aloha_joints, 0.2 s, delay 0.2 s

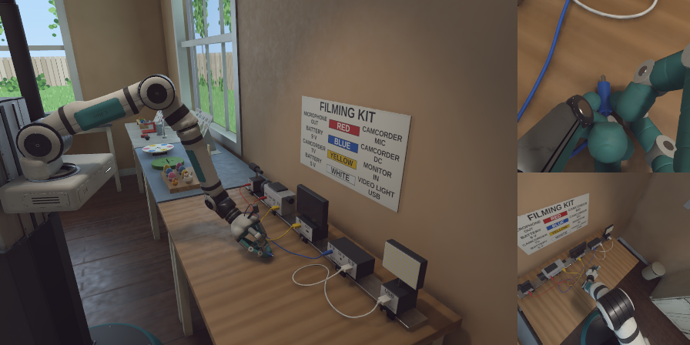R joints -10 63 100 58 -45 126, 707 -42 28, 65 -49 -57, -73 -19 -66, 25, tips 0 24 109, 26 -8 108, 7 11 149, 16 -19 81, -11 -2 148. Torso joints 738. Base. Camera 625 -966 649, 6 94 -34, 100 -7 -2
[-0.167, 1.103, 1.742, 1.012, -0.777, 2.207, 0.16, 0.000, 0.024, 0.109, 0.026, -0.008, 0.108, 0.007, 0.011, 0.149, 0.016, -0.019, 0.081, -0.011, -0.002, 0.148, 0.738, 0.000, 0.000, 0.000]

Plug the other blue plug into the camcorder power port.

[-0.176, 1.035, 1.834, 0.737, -0.744, 2.286, 0.06, 0.000, 0.028, 0.100, 0.026, -0.008, 0.108, 0.000, 0.005, 0.145, 0.013, -0.017, 0.093, -0.002, 0.004, 0.142, 0.738, 0.000, 0.000, 0.001]
